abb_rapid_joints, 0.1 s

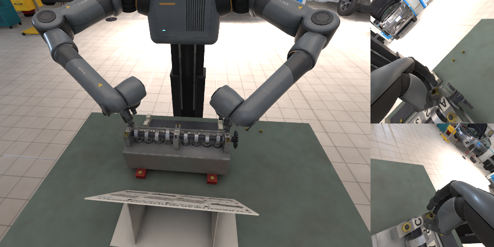R joints 62 55 -82 96 -92 103 16, 393 -197 197, 1 2 -100, -78 -62 -2, 19, tips 17 29 124, 25 64 125, 6 65 124, -13 40 66. L joints 61 57 -83 91 -80 97 32, 392 195 199, -1 0 -100, 98 -22 -1, 18, tips 17 -30 124, 25 -65 124, 6 -65 125, -13 -40 67. Torso joints 831. Base. Camera 912 87 704, -72 -8 -69, -9 100 -2
T_ROB_R: MoveAbsJ [62.1,55.4,-82.5,95.9,-92.5,102.6,15.7], vmax, fine, tool0;
T_ROB_R: g_MoveTo 18.7;
T_ROB_R: Set_thumb [16.8,29.2,123.7];
T_ROB_R: Set_index [25.1,64.4,124.6];
T_ROB_R: Set_middle [5.6,64.5,124.2];
T_ROB_R: Set_ring [-13.1,40.4,66.4];
T_ROB_L: MoveAbsJ [61.2,57.3,-82.7,91.0,-79.9,97.4,32.3], vmax, fine, tool0;
T_ROB_L: g_MoveTo 18.4;
T_ROB_L: Set_thumb [16.5,-29.7,123.7];
T_ROB_L: Set_index [25.1,-64.6,124.4];
T_ROB_L: Set_middle [5.6,-64.5,124.8];
T_ROB_L: Set_ring [-13.1,-40.3,66.6];
Set_torso [831.0];
Set_base [0.0,0.0,0.0];

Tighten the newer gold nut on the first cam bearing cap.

T_ROB_R: MoveAbsJ [68.0,54.5,-89.0,103.5,-103.3,102.9,0.1], vmax, fine, tool0;
T_ROB_R: Set_thumb [17.2,30.2,123.1];
T_ROB_R: Set_index [24.8,64.5,124.5];
T_ROB_R: Set_middle [5.6,64.6,124.1];
T_ROB_R: Set_ring [-13.3,40.2,65.9];
T_ROB_L: MoveAbsJ [56.8,63.5,-80.2,91.8,-70.5,87.4,48.5], vmax, fine, tool0;
T_ROB_L: g_MoveTo 18.7;
T_ROB_L: Set_thumb [16.6,-29.5,123.7];
T_ROB_L: Set_index [24.9,-65.0,124.1];
T_ROB_L: Set_middle [5.6,-65.3,124.8];
T_ROB_L: Set_ring [-13.3,-40.5,66.5];
